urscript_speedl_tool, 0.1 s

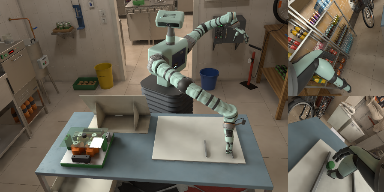R 387 969 942, 0 100 0, -32 0 -95, 34, tips 12 16 104, 20 62 105, 5 63 106. L 704 674 1795, 0 100 0, -78 0 63, 81, tips 13 10 103, 18 -89 104, 3 -89 105. Base. Camera 1003, -5 53 85, 100 9 0

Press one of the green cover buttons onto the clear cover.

speedl(in_tool([-0.001, 0.000, 0.030, 0.00, 0.00, 0.00]), a=5) # right
rq_move(148) # right
set_thumb([0.000, 0.000, 0.000]) # right
set_index([0.000, 0.000, 0.000]) # right
set_middle([0.000, 0.000, 0.000]) # right
speedl(in_tool([0.000, 0.000, 0.000, 0.00, 0.00, 0.00]), a=5) # left
rq_move(0) # left
set_thumb([0.000, 0.000, 0.000]) # left
set_index([0.000, 0.000, 0.000]) # left
set_middle([0.000, 0.000, 0.000]) # left
set_base([0.000, 0.000, 0.00])
